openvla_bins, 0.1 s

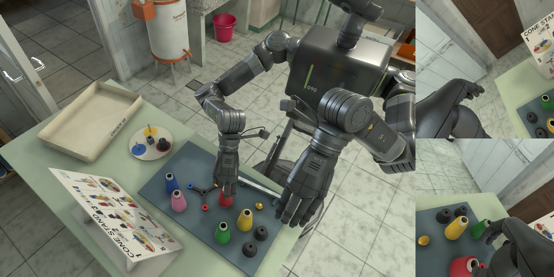R 72 152 884, 1 62 78, -11 78 -62, 46, tips 15 16 124, 24 77 125, 7 78 125, -10 40 65, -22 39 59. L 190 129 612, 2 62 78, 56 -65 51, 96, tips 15 12 123, 21 -106 124, 4 -106 125, -13 -107 122, -28 -104 102. Camera 941, -1 -62 -78

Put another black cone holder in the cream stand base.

141 140 122 127 122 120 122 128 128 128 128 128 128 128 128 128 128 128 128 128 128 128 128 128 128 128 128 128 255 128 128 128 128 128 128 128 128 128 128 128 128 128 128 128
